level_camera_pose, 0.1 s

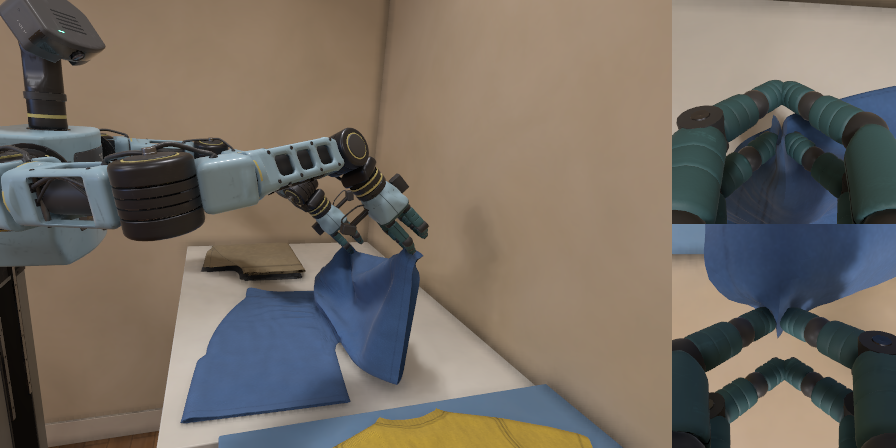R 163 214 723, 67 71 22, -30 0 95, 0, tips 19 -11 128, 19 5 127, -19 5 126, -19 -5 126. L 72 330 1037, 66 71 25, 35 0 -94, 0, tips 19 3 130, 19 -5 132, -19 -10 129, -19 7 129. Base. Camera 492, 2 26 97, 100 -7 0
R541553431567571522470500595000t500500500i500500500m500500500r500500500 L518582509566571525535500406000t500500500i500500500m500500500r500500500 B500500500

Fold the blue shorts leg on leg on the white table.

R545553432571566524469499595000t500526485i500467473m500468475r500532474 L522583510570566526534500406000t500469477i500544458m500539468r500462468
